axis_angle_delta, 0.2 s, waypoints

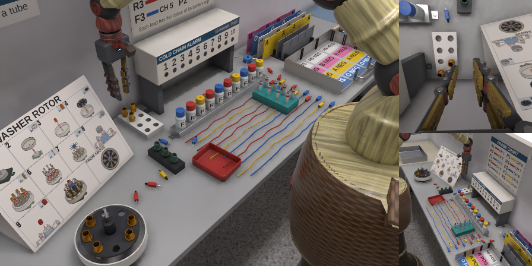R 784 -96 196, -1 0 -100, 30 95 0, 29. Base. Camera 175 729 871, 29 -70 -65, -93 -38 0

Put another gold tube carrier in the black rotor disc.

position: 1.0 -4.1 -4.6; rotation: -0.19 -0.04 -0.98 2.5
base: 0.0 0.0 0.0
